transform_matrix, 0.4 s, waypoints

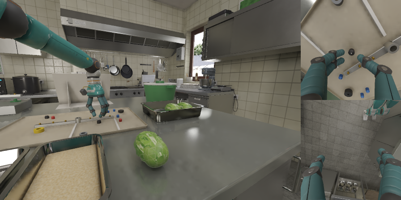R 385 -456 444, 0 0 -100, 0 100 0, 126, tips 0 -75 146, 12 74 147, -12 74 147. L 407 667 54, 3 -6 -100, -44 90 -6, 31, tips 0 25 146, 12 -23 147, -12 -23 147. Base. Head 45 10. Camera 173 66 227, 70 70 -17, 71 -71 0
right matrix: -1.000 0.000 -0.002 0.385 0.000 1.000 -0.001 -0.456 0.002 -0.001 -1.000 0.444; gripper: 0.126; thumb: 0.000 -0.075 0.146; index: 0.012 0.074 0.147; middle: -0.012 0.074 0.147
left matrix: -0.898 -0.438 0.027 0.407 -0.439 0.897 -0.055 0.667 0.000 -0.062 -0.998 0.054; gripper: 0.031; thumb: 0.000 0.025 0.146; index: 0.012 -0.023 0.147; middle: -0.012 -0.023 0.147
base: 0.000 0.000 0.000
head: 0.784 0.175

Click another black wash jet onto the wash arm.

right matrix: -1.000 0.000 -0.004 0.385 0.000 1.000 -0.002 -0.456 0.004 -0.002 -1.000 0.444
left matrix: -0.898 -0.438 0.027 0.407 -0.439 0.897 -0.056 0.668 0.001 -0.062 -0.998 0.021; middle: -0.012 -0.024 0.147
